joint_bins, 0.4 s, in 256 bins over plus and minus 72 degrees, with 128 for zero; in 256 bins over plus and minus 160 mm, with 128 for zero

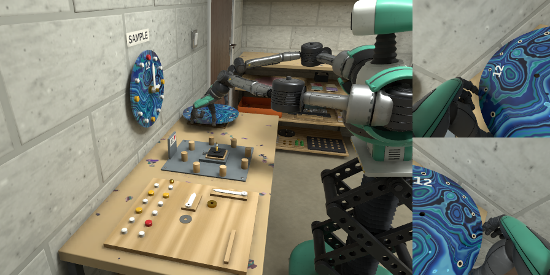R joints 107 57 -108 76 -100 47 -151, 659 -376 41, -1 0 -100, 100 -7 -1, 80, tips 13 0 124, 20 95 125, 4 95 125, -12 95 122, -28 96 107. L joints 97 -13 -94 38 60 -65 59, 664 -123 41, 0 1 -100, -100 1 0, 55, tips 12 1 124, 14 -95 125, 6 -44 74, -10 -40 66, -21 -40 59. Torso joints 217. Base. Camera 349 1050 528, 23 -88 -42, -97 -25 0

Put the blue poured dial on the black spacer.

128 128 128 129 127 128 130 212 131 127 128 129 126 128 128 128 128 128 128 128 128 128 128 128 126 128 126 128 128 127 143 130 127 128 128 129 129 128 128 128 128 128 128 128 128 128 128 128 128 128
